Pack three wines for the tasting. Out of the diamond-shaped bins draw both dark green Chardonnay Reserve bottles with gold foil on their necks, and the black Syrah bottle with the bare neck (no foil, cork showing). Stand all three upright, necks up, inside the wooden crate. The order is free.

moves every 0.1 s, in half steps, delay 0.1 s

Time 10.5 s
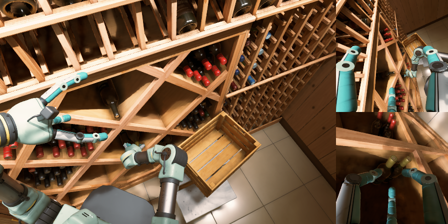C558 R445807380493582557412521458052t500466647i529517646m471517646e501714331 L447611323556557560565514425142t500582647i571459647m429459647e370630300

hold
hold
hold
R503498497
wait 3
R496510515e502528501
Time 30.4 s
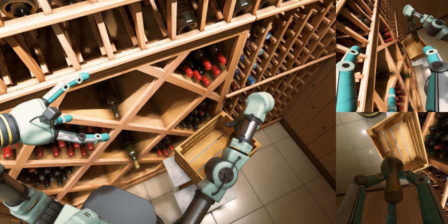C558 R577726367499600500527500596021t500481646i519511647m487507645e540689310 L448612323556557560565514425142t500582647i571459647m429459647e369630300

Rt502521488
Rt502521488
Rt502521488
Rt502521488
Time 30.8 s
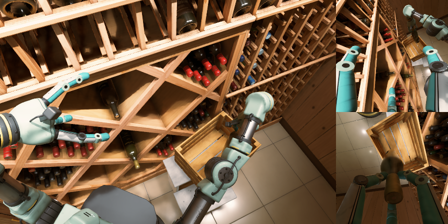C558 R577726367500600500527500596021t500481646i519511647m487507645e540689310 L448612323556557560565514425142t500582647i571459647m429459647e369630300

Rt502521488m517494491
Rt502521488
Rt502521488
Rt502521488
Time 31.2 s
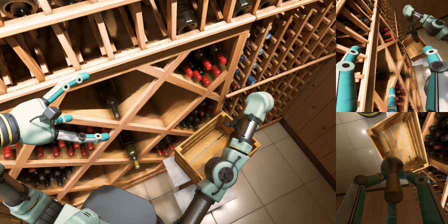C558 R577726367500600500527500596021t500481646i519511647m487507645e540689310 L448612323556557560565514425142t500582647i571459647m429459647e369630300

Rt502521488
Rt502521488
Rt502521488m517495491
Rt502521488i470477475
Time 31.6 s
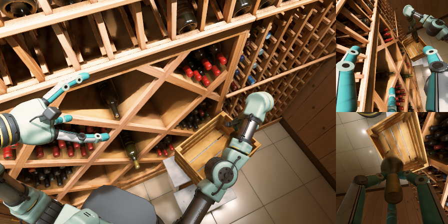C558 R577726367500600500527500596021t500481646i519511647m487508645e540689310 L448612323556557560565514425142t500582647i571459647m429459647e369630300

Rt502521488
Rt502521488
Rt502521488
R492492491t502521488
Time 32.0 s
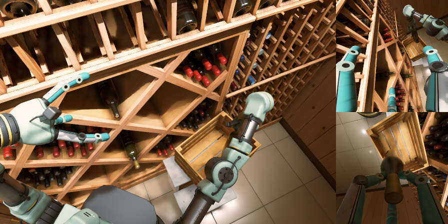C558 R577726367500600500527500596021t500481645i519511647m487508645e540689310 L448612323556557560565514425142t500582647i571459647m429459647e369630300

R492508491t502521488
R492530491t502521488
R493560489t502521488
R495586491499500502500t502521488
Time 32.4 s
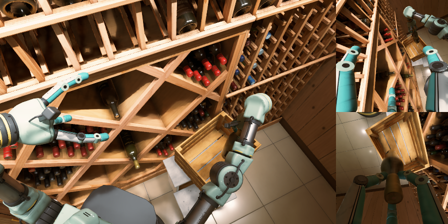C558 R576732367500600500527500596021t500481645i519511647m487508645e549697306 L448612323556557560565514425142t500582647i571459647m429459647e369630300

R495604493t502521488
R493612497t502521488i469477474
R493612497t502521488
R494612495t502521488
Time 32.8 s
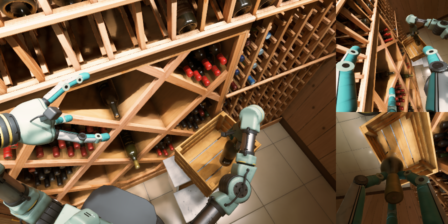C558 R576754366499600499527501596021t500481645i519511647m487508645e556712301 L448612323556557560565514425142t500582647i571459647m429459647e369630300

R495610496t502521488
R497610497t502521488
R497598497t502521488
R495578496t502521488m516495492
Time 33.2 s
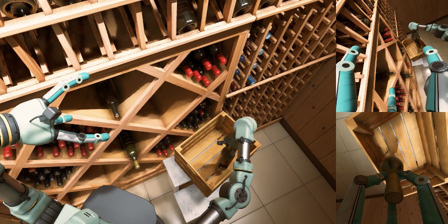C558 R576773366499600499527501596021t500481645i519511647m487508645e558723299 L448612323556557560565514425142t500582647i571459647m429459647e369630300

R495550496t502521488
R495528496t502521488m516496492
R497510497t502521488
Rt502521488i470476474
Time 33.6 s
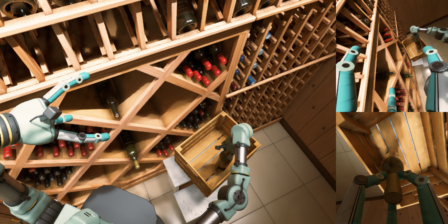C558 R576785366499600500527501596021t500481645i519511647m487508645e558731298 L448612323556557560565514425142t500582647i571459647m429459647e369630300

Rt502521488
Rt502521488
Rt502521488
Rt502521489
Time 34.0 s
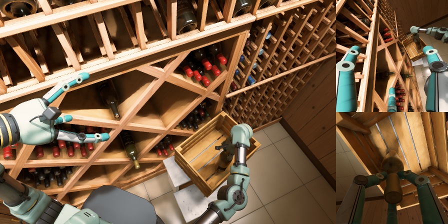C558 R576785366499600500527500596021t500481645i519511647m487508645e558731298 L448612323556557560565514425142t500582647i571459647m429459647e369630300

Rt502521489
R495486496t502521489
R494484495t502521488
R493484497t502521488
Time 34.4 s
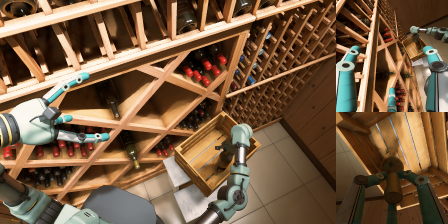C558 R576785366499600500527500596021t500481646i519511647m487508645e558731298 L448612323556557560565514425142t500582647i571459647m429459647e369630300

Rt502521488
Rt502521488
Rt502521488
Rt502521489
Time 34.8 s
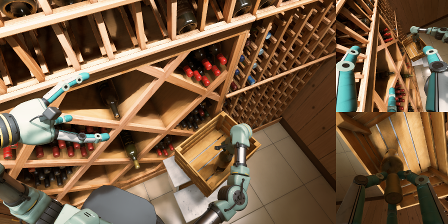C558 R576785366499600500527501596021t500481645i519511647m487508645e558731298 L448612323556557560565514425142t500582647i571459647m429459647e369630300

Rt502521489
Rt502521488
Rt502521488m515495492
Rt502521488
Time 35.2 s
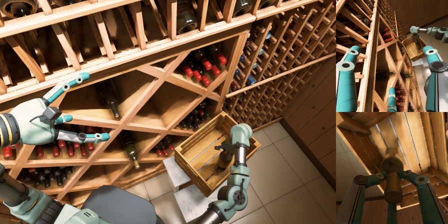C558 R576785366499600500527500596021t500481645i519511647m487508645e558731298 L448612323556557560565514425142t500582647i571459647m429459647e369630300

Rt502521488
Rt502521488
R497494497t502521489
R497498497t502521489
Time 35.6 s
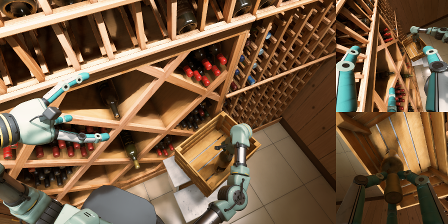C558 R576785366499600500527500596021t500481646i519511647m487508645e558731298 L448612323556557560565514425142t500582647i571459647m429459647e369630300

R497502497t502521488
R497502497t502521488
R495508496t502521488
R497488497t502521488
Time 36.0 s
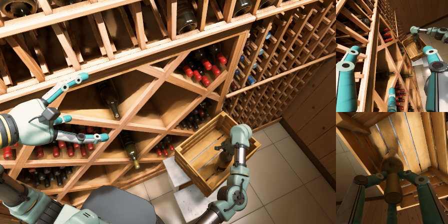C558 R576786366499600500527500596021t500481645i519511646m487508645e558732298 L447611323556557560565514425142t500582647i571459647m429459647e369630300

Rt502521489
Rt502521489
Rt502521488
Rt502521488
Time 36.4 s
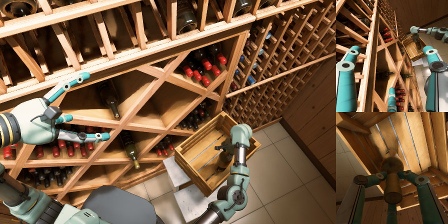C558 R576785366499600500527501596021t500481645i519511647m487508645e558731298 L448612323556557560565514425142t500582647i571459647m429459647e369630300

Rt502521489
Rt502521489
Rt500493499i496495496m494504499
Rt500481503i506504499
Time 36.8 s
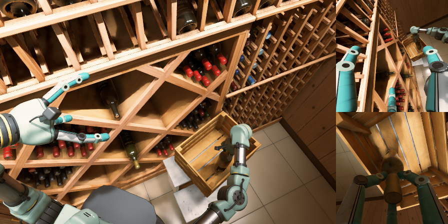C558 R576785366499600500527501596023t500479646i519511646m486508645e558731298 L448612323556557560565514425142t500582647i571459647m429459647e369630300

Rt500478504m494504499
R497502495t500478502i506506499m493504499
Rt500477500i509506500m490505501
Rt500481499i506503501m490505502
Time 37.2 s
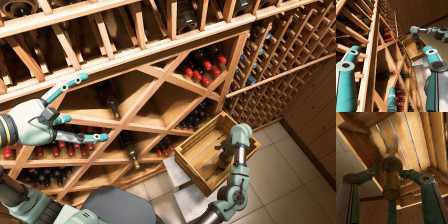C558 R575785366499600500527500596055t500450649i526516645m478514644e558731298 L447612323556557560565514425142t500582647i571459647m429459647e369630300

Rt500488500m493503503
Rt500493501i501500501
Rt500495501
Rt500494500
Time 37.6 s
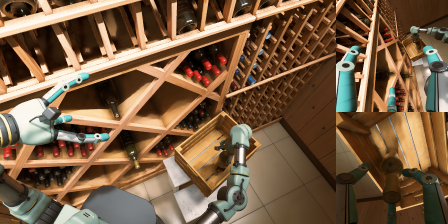C558 R575785366499600500527500596072t500436649i530517646m471517646e558731298 L447612323556557560565514425142t500582647i571459647m429459647e369630300

Rt500493500
Rt500493500
Rt500494499
Rt500493499
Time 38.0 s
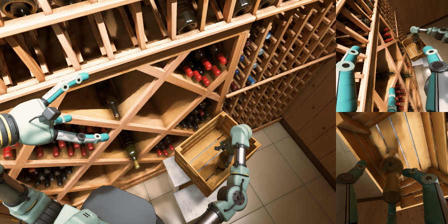C558 R576785366499600500527501596078t500428649i530517646m471517646e558731298 L448612323556557560565514425142t500582647i571459647m429459647e369630300

Rt500493499
Rt500494499
R497498500t500493498
Rt500493498
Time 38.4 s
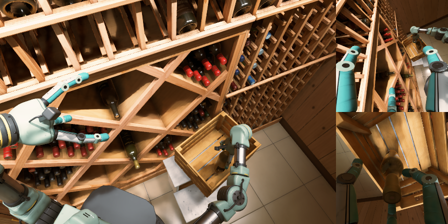C558 R576785366499600500527501596084t500419647i530517646m471517646e558731298 L447612323556557560565514425142t500582647i571459647m429459647e369630300

hold
R498496499
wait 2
R497468497501500498500t500505501i499499500m501500500
R497438497t500515501
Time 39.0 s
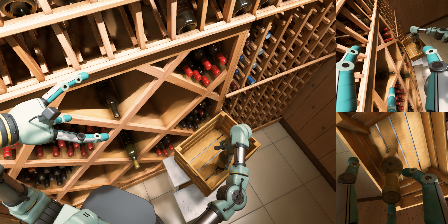C558 R576786366499600500527501596087t500414646i529517646m471517646e558731298 L447612323556557560565514425142t500582647i571459647m429459647e369630300

R497402497t500515500
R491384498t500515499
R465388495501496498500t500517499
R433410494505490497500t500520500
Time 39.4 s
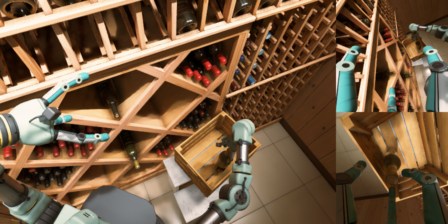C558 R575769366500600501527500596072t500434647i529517646m471517646e559721298 L448612323556557560565514425142t500582647i571459647m429459647e369630300

R402448491508484496500t500518500
R381482489509482495500t500513500
R369502487509482495500t500512500
R365510486511480496500t500512500
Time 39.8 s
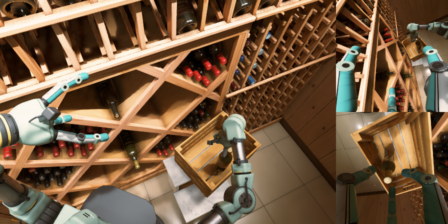C558 R558761365503600506517494598058t500455647i529517646m471517646e562720293 L447612323556557560565514425142t500582647i571459647m429459647e369630300

R365510489511480496500t500502499i497498499m503498499
R365510489511480496500t500508498i487492496m513492496
R365510489511480496500t500502500i499499500m501499500e479514529
R366510487511480496500t500511498i492495497m509495497e472516534 Le502500504
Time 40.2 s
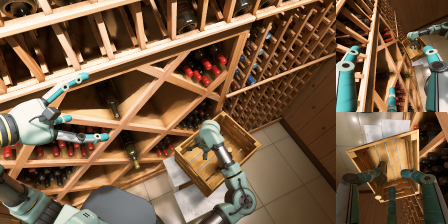C558 R534763363505599513505486599041t500465645i522512644m478513645e561722295 L447612323556557560565514425142t500582647i571459647m429459647e370630300

R366512487511480496500t500501501i507504502m493504502e467514540
R368510488511480496500e461512545
R371522488512480494500e457522547
R374534488512480494500e449530551
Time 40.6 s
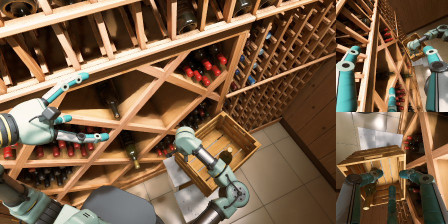C558 R510765361506598521492480598046t500468646i527515646m473516646e555724303 L447612323556557560565514425142t500582647i571459647m429459647e369630300

R379548487515480494500e447544547
R386560488517480495500e442556543
R396576488518480494500e445576533
R406588489519482495500e443592523
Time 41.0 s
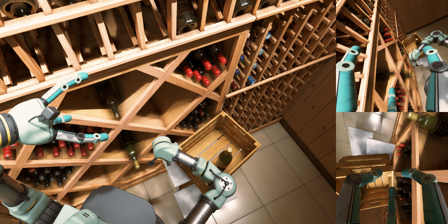C558 R489775360507595531479471593049t500467646i528516646m472516646e545733311 L447612323556557560565514425142t500582647i571459647m429459647e369630300

R418600487519482495500e444608509
R428606488519484495500e448616494
R435610488519484495500e449622480
R438612488519484495500
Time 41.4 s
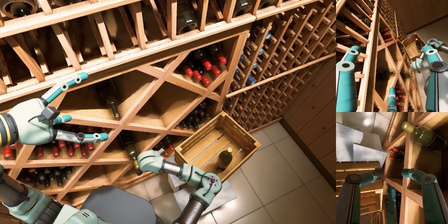C558 R474793359507590542468462587049t500467646i528516646m472517646e535753311 L447612323556557560565514425142t500582647i571459647m429459647e370630300

R439614489519484495500
R439614489519484495500
R439614489521484496500
R441614491522484495500e455572466
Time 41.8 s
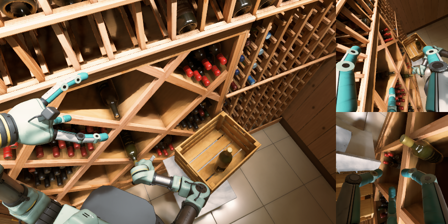C558 R463814357505585553459453578049t500467646i528516646m472517646e526771304 L447612323556557560565514425142t500582647i571459647m429459647e369630300

R441614491521484494500e454560471
R444610490519484495500e454548478
R452592492515488497500e460536483
R467568494513490497500
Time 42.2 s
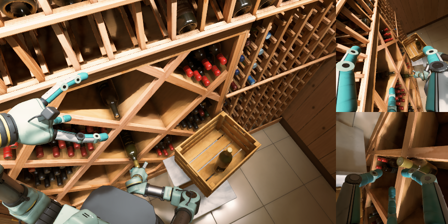C558 R452834356502578563450446568049t500467646i528516646m472517646e517781300 L447612323556557560565514425142t500582647i571459647m429459647e370630300

R483538496
hold
hold
hold
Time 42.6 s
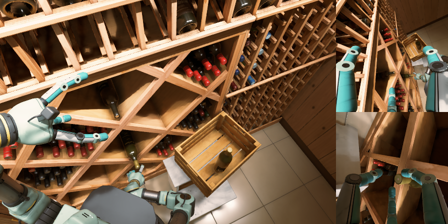C558 R449841356501575566448444564049t500467646i528516646m472517646e515783299 L447612323556557560565514425142t500582647i571459647m429459647e369630300

hold
hold
R503498500
R504498501
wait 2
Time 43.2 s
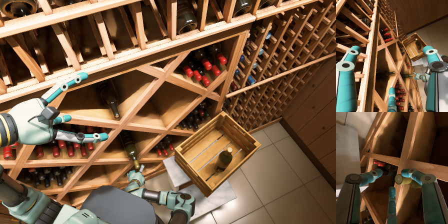C558 R449841356501575566448444564049t500467646i528516646m472517646e515783299 L447612323556557560565514425142t500582647i571459647m429459647e369630300

hold
R497500507507496503500
R493502515517494508500
R490504525527490511500
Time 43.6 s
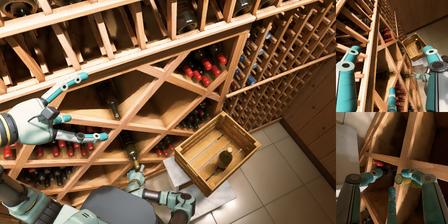C558 R449841357498572569448440561049t500467646i528516646m472517646e516783299 L447612323556557560565514425142t500582647i571459647m429459647e369630300

R486504533531488515500
R485504537536486516500
R485504537536484516500
R485502534536484516500e499506494
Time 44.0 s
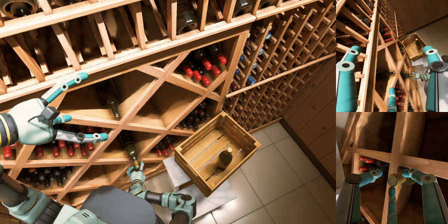C558 R446842364486556582450425543049t500467646i528516646m472516646e517784297 L447612323556557560565514425142t500582647i571459647m429459647e369630300

R486502533536484516500e494508495
R486500533537484517500e488512493
R485500531536484516500
R487500526528486513500
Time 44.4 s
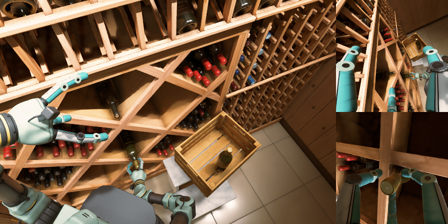C558 R443842371474534590456413520049t500467646i528516646m472516646e515786296 L447612323556557560565514425142t500582647i571459647m429459647e370630300

R491500518521490509500
R495498509513494506500
hold
hold
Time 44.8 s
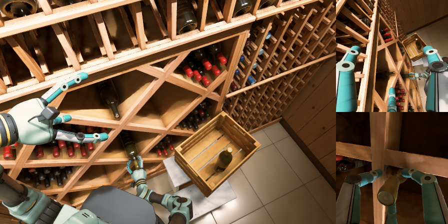C558 R442842374468524592459409509049t500467646i528516646m472517646e512788295 L447612323556557560565514425142t500582647i571459647m429459647e370630300

hold
R500492497t500504500i497498500m503498500
R498490496499500502500t500512500i490495500m510494500
R500490497i490495500m510494500
Rt500510500i490495500m510494500
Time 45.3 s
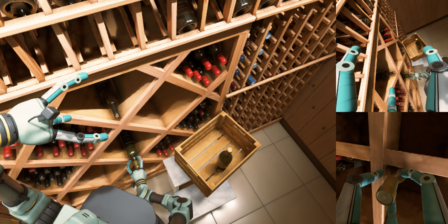C558 R441841373468524592459409510036t500475647i523513647m477513647e513787295 L447612323556557560565514425142t500582647i571459647m429459647e370630300

Rt500505498i493496497m507496497
Rt500513493i485491491m515491491
Rt500521488i475486483m524486483
Rt500523487i474485482m525485482
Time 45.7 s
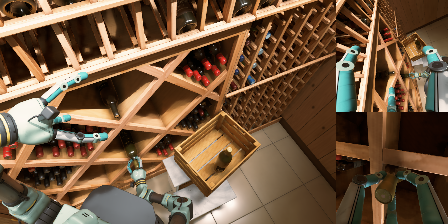C558 R441841373468524591459409510024t500479646i518510645m483510645e513787295 L447612323556557560565514425142t500582647i571459647m429459647e370630300

Rt500522488m524486484
hold
hold
R498468499495498503500
R497436503488496506500
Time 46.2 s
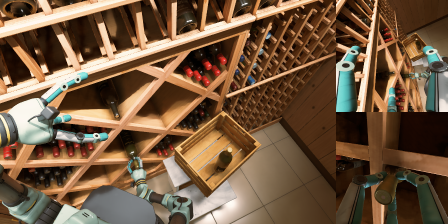C558 R441841373467525591460409510023t500479646i518509645m485509644e514787295 L447612323556557560565514425142t500582647i571459647m429459647e370630300

R498396509480494509500e559434542
R498378509473494511500m522486485e563414556
R499380504467500512500e552406560
R501394496462506508500e537412556
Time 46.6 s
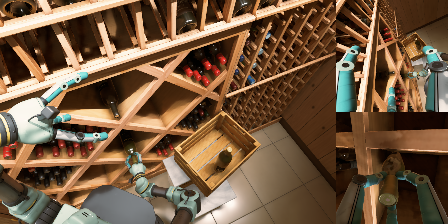C558 R441822375463537585465409524022t500480645i517510645m484509645e524774304 L447612323556557560565514425142t500582647i571459647m429459647e369630300

R502408491459510506500e521414553
R502414488458510504500e514410553
R503416487456510503500
R503420487458510502500
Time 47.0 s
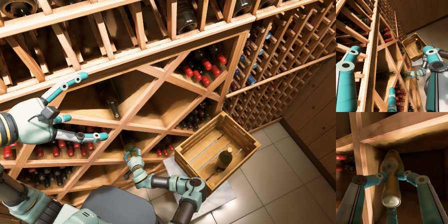C558 R441808374467557575469418549022t500481644i517511645m484509645e527757313 L447612323556557560565514425142t500582647i571459647m429459647e369630300

R504426485458508497500t500519490i475484482m524486483
R507432482461506491500
R508434481462502487500
R508438481463502483500
